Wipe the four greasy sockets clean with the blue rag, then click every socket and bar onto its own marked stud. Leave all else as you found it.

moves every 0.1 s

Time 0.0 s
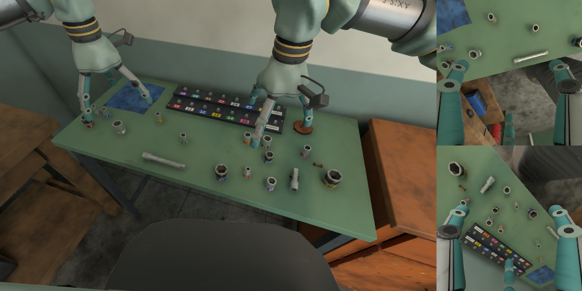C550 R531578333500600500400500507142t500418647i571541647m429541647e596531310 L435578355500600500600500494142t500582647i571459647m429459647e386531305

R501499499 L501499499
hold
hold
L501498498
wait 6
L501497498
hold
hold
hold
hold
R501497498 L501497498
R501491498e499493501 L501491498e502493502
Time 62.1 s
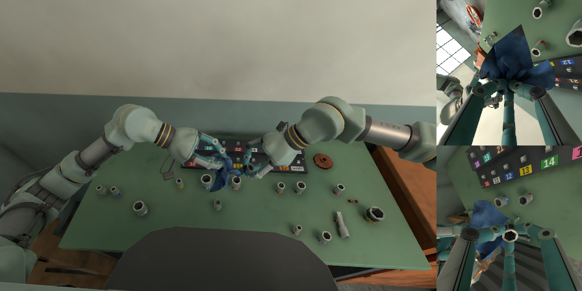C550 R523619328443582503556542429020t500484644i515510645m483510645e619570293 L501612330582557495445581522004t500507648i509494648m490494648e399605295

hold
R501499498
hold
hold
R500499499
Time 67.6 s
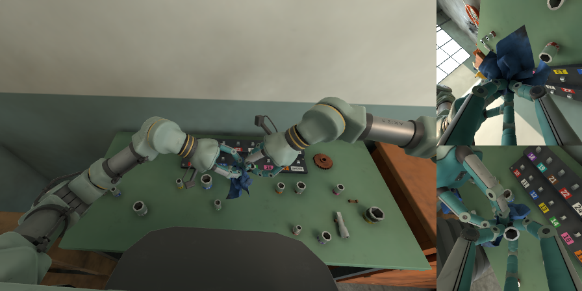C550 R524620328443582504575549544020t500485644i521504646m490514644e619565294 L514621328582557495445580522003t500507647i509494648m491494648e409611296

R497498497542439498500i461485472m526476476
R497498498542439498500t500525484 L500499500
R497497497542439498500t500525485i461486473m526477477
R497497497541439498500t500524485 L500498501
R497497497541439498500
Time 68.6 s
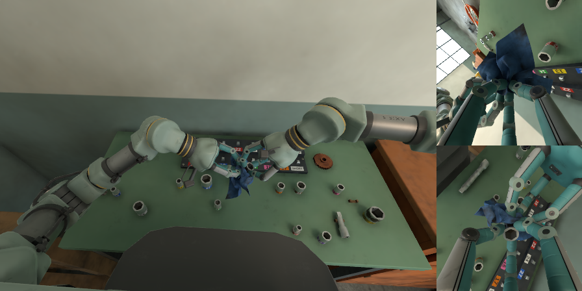C550 R524620328443582503503498600020t500484645i520506646m488513644e619560295 L513621328582558495445580522003t500507647i509494648m491494648e409611296

R497497498460557503500t500524485i465485475m527479478
R498497500460558503500t500524486m526479479 L502500498
R498498500460558503500i465486476
R498498500460559503500t500523486
R498497500460559503500
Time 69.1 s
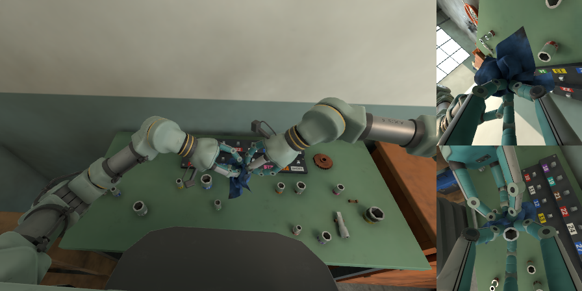C550 R523620328443582503569546555020t500484645i520506646m488513644e619563294 L513621329582558496445580522003t500507647i509494648m491494648e409611296

R498497500460559503500
R498497500460559503500
R498498500459559503500
R498498500459559503500 L501499498
R498498500461556503500e498508500
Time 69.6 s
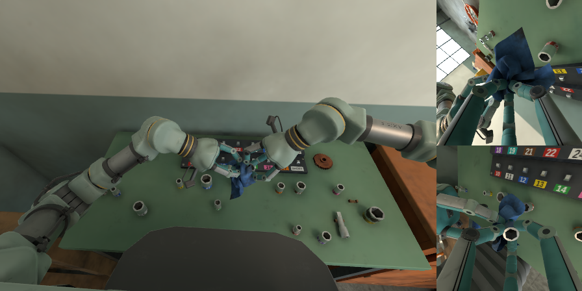C550 R523619328443582503575554461020t500484645i520506646m488513644e619568293 L514621329582558495445580522003t500507647i509494648m491494648e409611296

R498498500472541502500 L496495498
L489491499
L477482500
L467476501t500479487i473517479m526516480
L467475500t500485492i480513487m519512487
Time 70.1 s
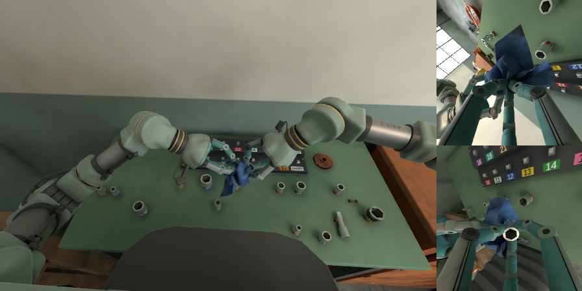C550 R523619328443582503560545433020t500484645i520506646m488513644e619569293 L507616329582558495445580522003t500507647i509494648m491494648e404608296

L473480500t500488494i484511490m516510490
L484488499
hold
hold
hold
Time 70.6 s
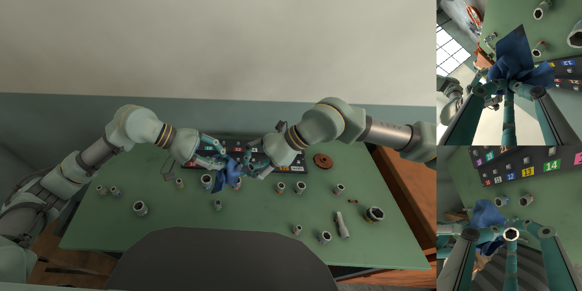C550 R523619328443582504559545433020t500484645i520506646m488513644e619569293 L501613329582557495445580522004t500507647i509494648m490494648e399605295

hold
hold
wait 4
R502502497500500498500
R503506495500501495500
R507515490500501489500
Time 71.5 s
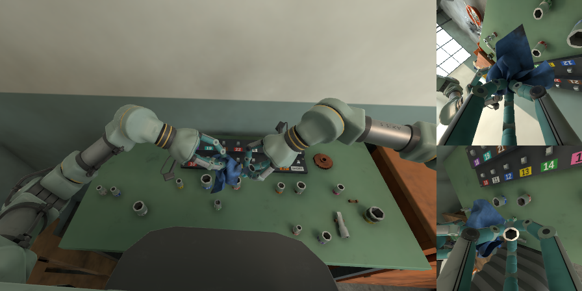C550 R524621328445583504560543433020t500484645i520506646m488513644e619569293 L501613329582558495445580522004t500507647i509494648m490494648e399605295

R509522487500501484500
R512528484500500480500
R513530483501500478500
R514532482501500477500
R515533482501501477500
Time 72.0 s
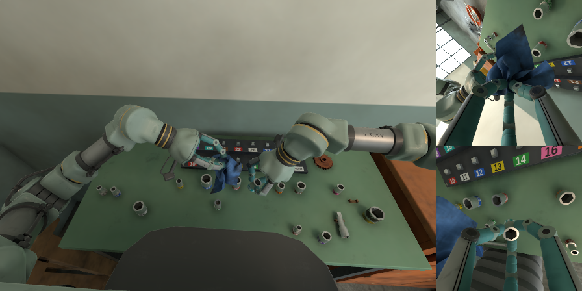C550 R529633322470595504570525433020t500484645i520506646m488513644e614567298 L501613329582557495445580522004t500507647i509494648m490494648e399605295

R515533482501501477500
R514533482501501477500
R513532482500501477500
R512530484500501479500
R509526488500501485500
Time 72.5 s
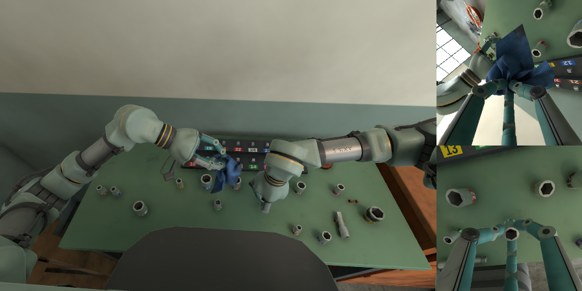C550 R536647315500600505573503432020t500484645i520506646m488513644e604568306 L501613329582557495445580522004t500507647i509494648m490494648e399605295

R506521492501500491500
R503513496
R502506497500500498500
hold
R500499499
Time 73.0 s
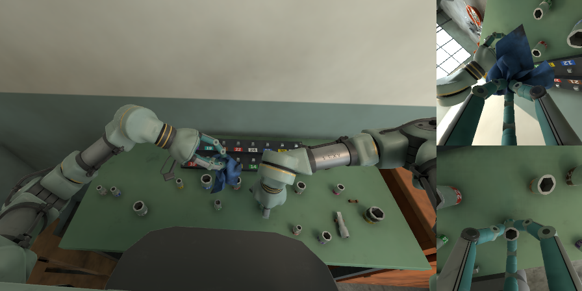C550 R537651314506600505573499432020t500484645i520506646m488513644e600571308 L501613329582557495445580522004t500507647i509494648m490494648e399605295

hold
hold
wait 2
R500500499t500512494i480492490m514489491
Rt500501500i499500500m501500500
R500498499t500498500i501501500m499501500
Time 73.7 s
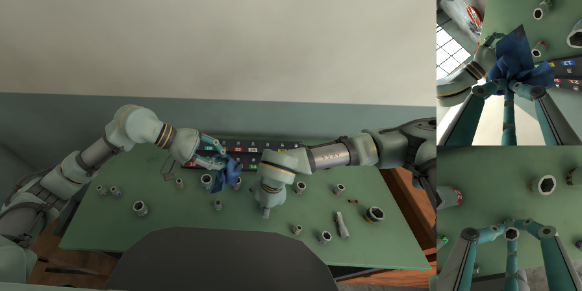C550 R537651314506600505573499432023t500483645i522506647m488514645e600571308 L501613329582557495445580522004t500507647i509494648m490494648e399605295

R500495499t500497500i502501500m498501500
R500488499t500496500i502501500m497501500
R501481499t500491500i505505499m491502500
R506479498t500483501i512511499m483506501
R514482497t500478501i515514500m478508502
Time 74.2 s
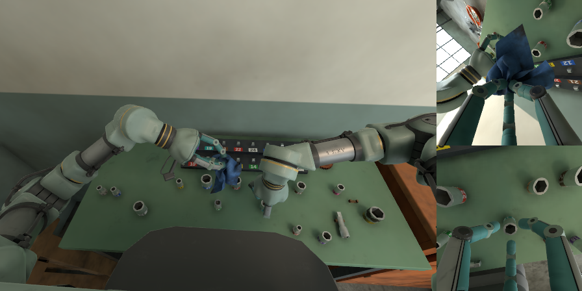C550 R538646314506600505573499432046t500469646i530513646m476518645e601568308 L501613329582557495445580522004t500507647i509494648m490494648e399605295

R532488495500500501500t500483501m482507502
R550493493499500501500m489504501
R565495492t500496500i503503500m495501500
R571496491499500501500
R573496491499500502500i500501500
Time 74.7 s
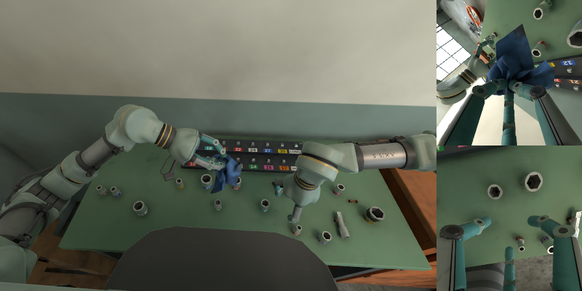C550 R559644312505600504573499432073t500456647i539522646m462522647e618563295 L501613329582557495445580522004t500507647i509494648m490494648e399605295

R572496490m499500500
R572495491499500501500
R572495491498500501500
R572496491
R572496492498500501500
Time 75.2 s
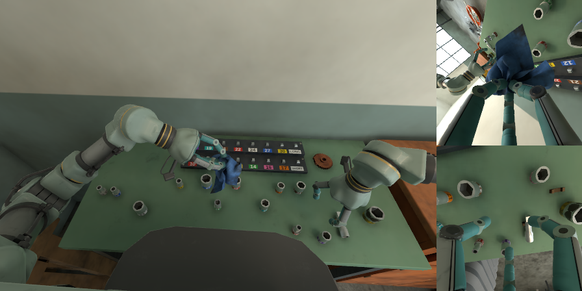C550 R588643308502600502573500432073t500455646i539522646m461522647e637557270 L501613329582557495445580522004t500507647i509494648m490494648e399605295

R572496491499500501500
R572495491499500501500
R571495491499500501500
R566496492
R552500493
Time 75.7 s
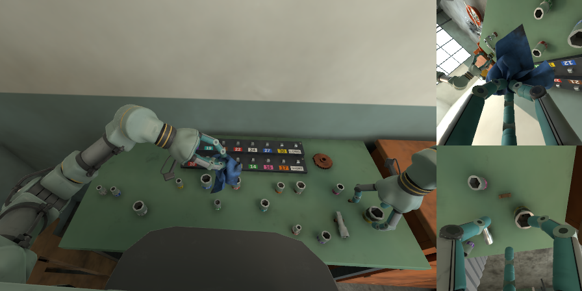C550 R616642305500600500573500432073t500455646i539522646m461522647e644554248 L501613329582558495445580522004t500507647i509494648m490494648e399605295

R535503495
R518504497
R507502499500500500500
hold
hold
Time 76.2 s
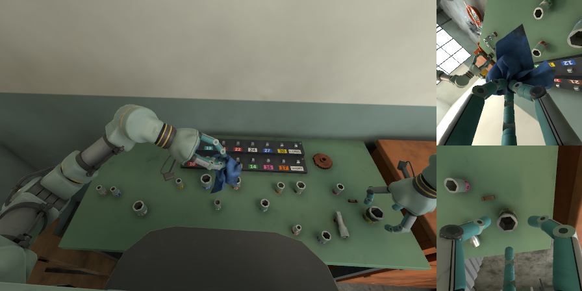C550 R623643305500600500573500432073t500455646i539522646m461522647e644554244 L501613329582558495445580522004t500507647i509494648m490494648e399605295

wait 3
R498498499
R497497500
hold
hold
R499498499
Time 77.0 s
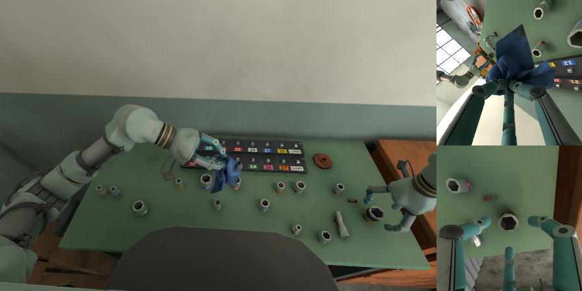C550 R623643305500600500573500432073t500455646i539522646m461522647e644554244 L501613329582558495445580522004t500507647i509494648m490494648e399605295

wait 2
R499507501t500508500i493496500m507496500e499499511
R498515504t500512500i490494500m510494500
R498520505500499500500t500512500i490494500m510494500
R499519503t500512500i489494500m511494500
R499513500t500502500i498499500m502499500
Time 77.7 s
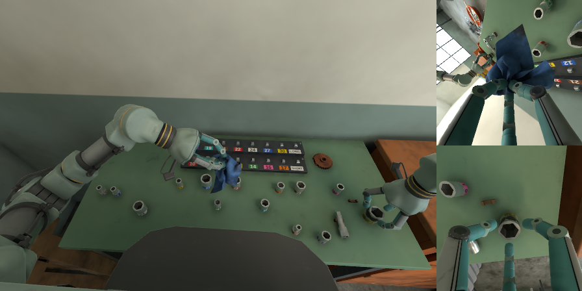C550 R622648306500600500573500432049t500468647i529516647m471516647e644555248 L501613329582558495445580522004t500507647i509494648m490494648e399605295

R499507498t500511497i485492495m515492495
Rt500503500i497498500m503498500
Rt500504500i497498500m504498500
Rt500511496i486492494m514492494
Rt500526487i468482480m532482480
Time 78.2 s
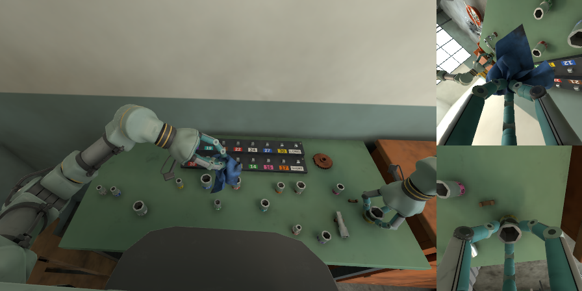C550 R623650306500600500574500432036t500474646i523513646m478513646e644555249 L501613329582558495445580522004t500507647i509494648m490494648e399605295

Rt500533480i460477469m539477469
Rt500529484i464479474m535479474
Rt500527485i466480476m533481476
Rt500526486i468481478m532481478
Rt500525487i468481479m531482479
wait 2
R499490500
R496481500500499500500
R481471504502494503500
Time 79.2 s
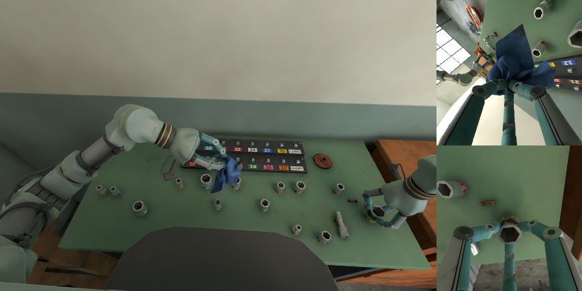C550 R622648306500600500574500433035t500475645i522513645m478513645e643555248 L501613329582558495445580522004t500507647i509494648m490494648e399605295

R462467507504487505500
R443468511507481508500t500524488i469481480m530483480
R431473513508477510500
R425476515509475511500
R423479515509473512500
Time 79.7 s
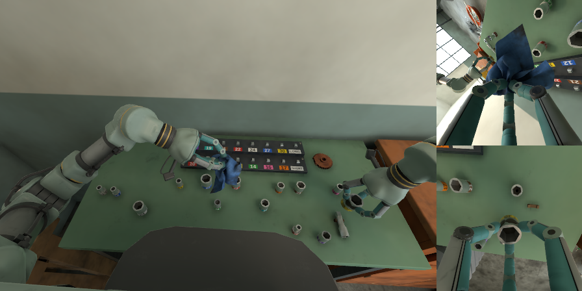C550 R599637312487599508588515456035t500475645i522513645m478513645e643554251 L501613329582558495445580522004t500507647i509494648m490494648e399605295

R422479516509473512500e490497537
R422480515509473512500
R423480516509474512500
R423480516509474512500
R423480516509474512500
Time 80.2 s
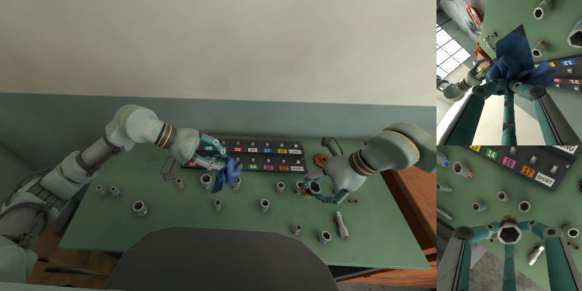C550 R567630319468594511594533493035t500475645i522513645m478513645e638553266 L501613329582558495445580522004t500507647i509494648m490494648e399605295

R422480516509474512500
R422480515509474512500e470503551
R423480516509474512500e467502551 L499498499
R425480515509474511500 L497497499
R430481515509476511500 L495496500
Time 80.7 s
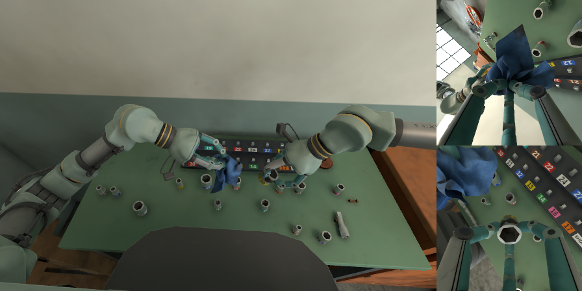C550 R536622325450586507583546531035t500475645i522513645m478513645e627554286 L501612329582558495445580522004t500507647i509494648m490494648e399604295

R443485511507480509500 L493495500
R459488508505486507500 L493495500
R477493504503492504500 L495496499
R490495501
hold
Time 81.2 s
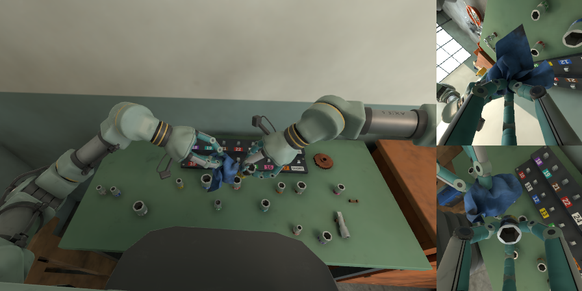C550 R523619328443582503573549547035t500475645i522513645m478513645e618556296 L499611329582557495445580522004t500507647i509494648m490494648e398603295

hold
hold
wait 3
R501499498
hold
hold
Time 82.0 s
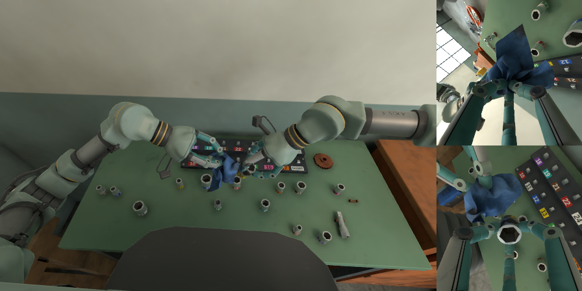C550 R523619328443582503573549547035t500475645i522513645m478513645e618556296 L499611329582557495445580522004t500507647i509494648m490494648e398603295

hold
hold
L504502499
L510505498
L520512498
L528517497
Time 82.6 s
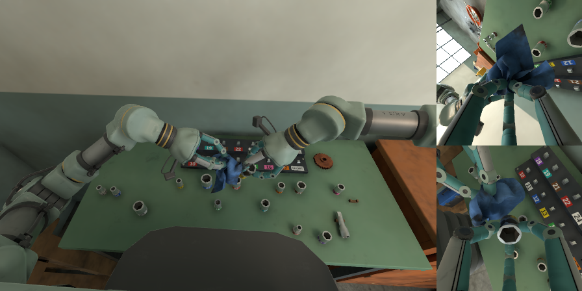C550 R523619328443582503573549547035t500475645i522513645m478513645e619556296 L503613329582557495445580522004t500507647i509494648m490494648e400605295

L529519497500501500500
Rt500526487i468481479m531481479 L526517497
L519512498
R500498499502497500500 L513508498
R499498498513482500500
